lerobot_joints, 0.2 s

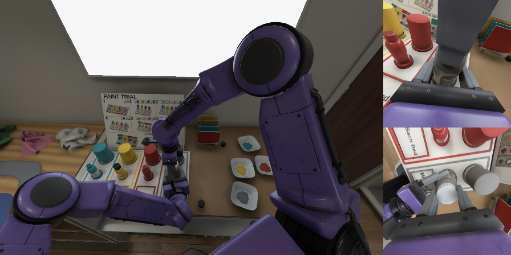R joints 143 3 22 111 -15 -44 166, 451 -125 136, 0 0 -100, 89 -46 0, 46. L joints 93 -13 48 102 -134 -99 -17, 453 -126 71, 89 -26 -37, -27 -96 0, 58. Torso joints 764. Base. Camera 121 -37 683, 63 -34 -70, -47 -88 0
{"right_j1.pos": 142.8, "right_j2.pos": 3.4, "right_j3.pos": 22.1, "right_j4.pos": 111.5, "right_j5.pos": -15.4, "right_j6.pos": -43.5, "right_j7.pos": 166.4, "right_grip.pos": 49, "left_j1.pos": 92.9, "left_j2.pos": -12.6, "left_j3.pos": 48.5, "left_j4.pos": 101.6, "left_j5.pos": -133.6, "left_j6.pos": -99.1, "left_j7.pos": -17.3, "left_grip.pos": 62, "t1.pos": 764.4, "forward.pos": 0.0, "left.pos": 0.0, "turn_left.pos": 0.0}

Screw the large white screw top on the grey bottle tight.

{"right_j1.pos": 142.9, "right_j2.pos": 3.0, "right_j3.pos": 22.1, "right_j4.pos": 111.3, "right_j5.pos": -14.9, "right_j6.pos": -43.5, "right_j7.pos": 167.2, "right_grip.pos": 40, "left_j1.pos": 92.6, "left_j2.pos": -12.7, "left_j3.pos": 48.8, "left_j4.pos": 101.1, "left_j5.pos": -132.8, "left_j6.pos": -99.8, "left_j7.pos": -17.3, "left_grip.pos": 53, "t1.pos": 764.5, "forward.pos": 0.0, "left.pos": 0.0, "turn_left.pos": 0.0}
